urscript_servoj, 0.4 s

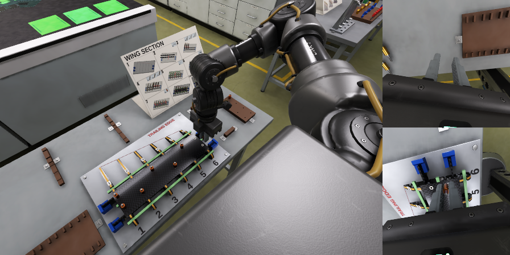R joints 92 53 -116 126 -70 -13 67, 390 -339 939, 0 -1 -100, -100 -7 0, 11. L joints 95 72 -111 123 -76 -7 -57, 371 449 973, 0 0 -100, -29 -96 0, 26. Torso joints 831. Base. Camera 108 -46 1519, 48 -39 -79, -63 -78 0
servoj([1.6037, 0.9173, -2.0230, 2.1915, -1.2139, -0.2270, 1.1617]) # right
rq_move(229) # right
servoj([1.6642, 1.2570, -1.9330, 2.1480, -1.3253, -0.1245, -0.9953]) # left
rq_move(195) # left
set_torso([0.831])
set_base([0.000, 0.000, 0.0000])

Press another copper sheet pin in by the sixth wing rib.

servoj([1.5845, 0.8895, -2.0192, 2.1981, -1.2089, -0.2416, 1.1953]) # right
rq_move(254) # right
servoj([1.6631, 1.2578, -1.9333, 2.1460, -1.3240, -0.1243, -0.9982]) # left
